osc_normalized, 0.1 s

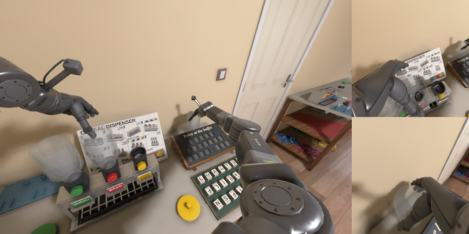R 588 -706 154, 55 15 -82, 26 -97 0, 96, tips 15 -17 120, 21 107 123, 4 98 125, -13 97 122, -27 88 110. L 497 -92 426, -11 -34 -94, -97 26 2, 96, tips 15 22 118, 21 -115 120, 4 -116 119, -13 -117 115, -28 -113 95. Base. Head -41 32. Camera 65 -63 676, 63 -56 -55, -66 -75 1

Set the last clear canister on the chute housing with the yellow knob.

[0.000, 0.000, 0.000, 0.000, 0.000, 0.000, -0.81, 0.002, 0.044, 0.005, 0.000, -0.021, 0.000, 0.000, -0.015, -0.006, 0.000, 0.000, 0.000, 0.000, 0.000, 0.000, 0.000, 0.000, 0.000, 0.000, 0.000, 0.000, -1.00, 0.000, 0.000, 0.000, 0.000, 0.000, 0.000, 0.000, 0.000, 0.000, 0.000, 0.000, 0.000, 0.000, 0.000, 0.000, 0.000, 0.000, 0.000, 0.000, 0.000]
